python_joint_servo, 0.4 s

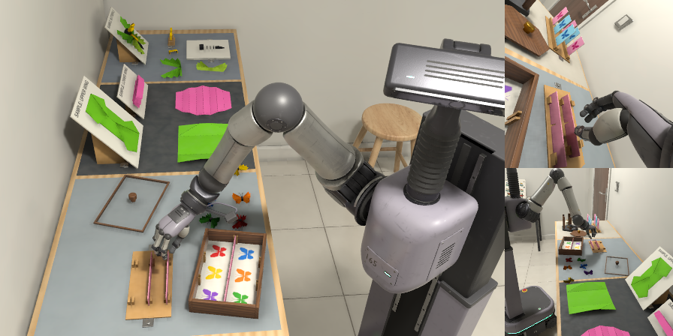R joints 146 8 -44 128 -63 54 26, 426 -354 88, 27 -8 -96, 95 18 25, 15, tips 12 26 105, 20 53 105, 5 53 106, -8 34 55. Torso joints 672. Base. Camera 766 401 982, -47 -62 -62, -81 59 3
arm.servo_j([2.550, 0.132, -0.776, 2.233, -1.098, 0.941, 0.456])
arm.gripper.move(0.015)
arm.move_thumb(0.012, 0.026, 0.105)
arm.move_index(0.020, 0.053, 0.105)
arm.move_middle(0.005, 0.053, 0.106)
arm.move_ring(-0.008, 0.034, 0.055)
torso.move(0.672)
base.move(0.000, 0.000, 0.000)

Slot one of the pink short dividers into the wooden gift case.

arm.servo_j([2.542, 0.088, -0.701, 2.236, -0.803, 0.787, 0.593])
arm.move_thumb(0.012, 0.025, 0.105)
arm.move_middle(0.006, 0.054, 0.105)
arm.move_ring(-0.008, 0.034, 0.056)
